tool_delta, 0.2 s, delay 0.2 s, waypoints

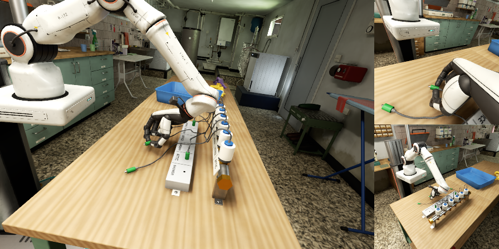R -104 394 627, -36 89 -29, -62 1 78, 1, tips 25 50 154, 26 80 157, 9 64 89, -14 60 80, -31 59 73. Base. Camera 421, 5 42 91, 99 -12 0

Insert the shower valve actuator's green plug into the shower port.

R504497492494491503499t501506498i501494497m500499500r500500500l501500501 B500500500
